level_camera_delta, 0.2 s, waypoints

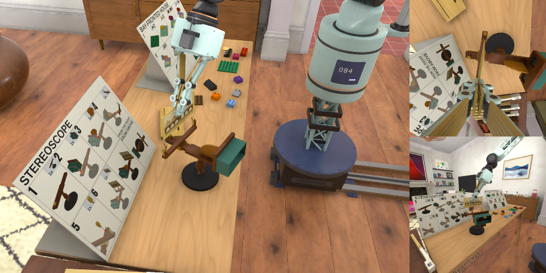R -65 571 768, -26 87 -41, 85 0 -53, 0. Camera 822, 1 66 75, 100 -2 0

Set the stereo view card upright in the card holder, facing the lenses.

R501507499499500500501
